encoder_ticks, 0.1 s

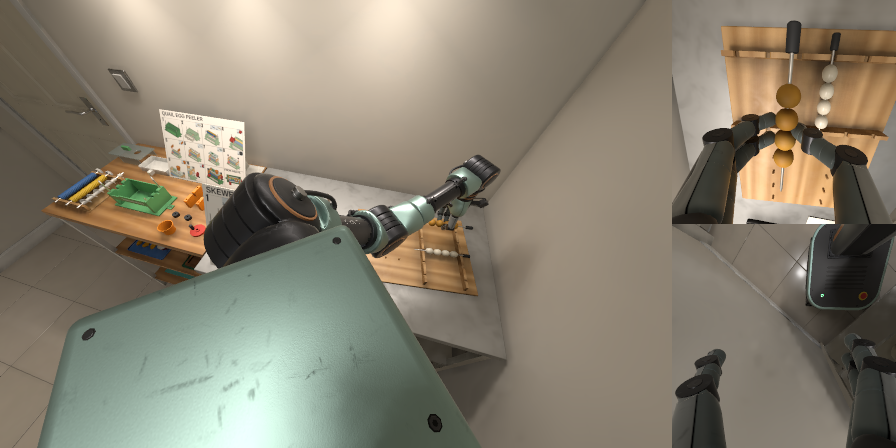R joints -34 6 136 -1 -103 -90, 224 -278 905, -3 -12 -99, -7 99 -11, 126, tips 0 -75 146, 12 74 147, -12 74 147. L joints 41 12 61 6 -100 50, 622 350 973, 4 6 -100, -55 -83 -7, 15, tips 0 16 145, 12 -16 147, -12 -16 146. Torso joints 835. Base. Head 66 52. Camera 83 67 1590, 25 56 -79, 91 -41 0
1656,2120,3595,2032,872,1018,126,0,-75,146,12,74,147,-12,74,147,2514,2179,2745,2113,910,2617,15,0,16,145,12,-16,147,-12,-16,146,835,0,0,2048,2797,2645

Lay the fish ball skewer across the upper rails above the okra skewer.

1656,2119,3595,2031,872,1018,126,0,-75,146,12,74,147,-12,74,147,2523,2255,2741,2197,876,2579,1,0,5,141,12,-7,144,-12,-8,144,835,0,0,2048,2795,2645
